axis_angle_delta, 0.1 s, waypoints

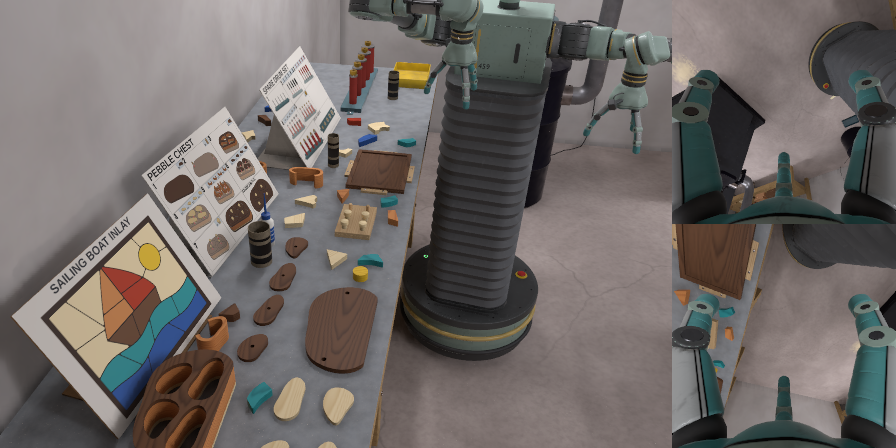R 374 -88 295, 0 0 -100, 0 100 0, 142, tips 0 -82 147, 71 41 147, -71 41 147. L 357 364 224, 0 0 -100, 0 -100 0, 142, tips 0 82 147, 71 -41 147, -71 -41 147. Base. Camera 2093 139 981, -79 -27 -55, -32 95 0

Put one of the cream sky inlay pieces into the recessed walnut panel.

right position: 0.0 0.0 0.0; rotation: -0.38 -0.92 0.02 0.1
left position: 0.0 0.0 0.0; rotation: -0.77 0.64 -0.07 0.4
base: 4.1 -3.7 6.4
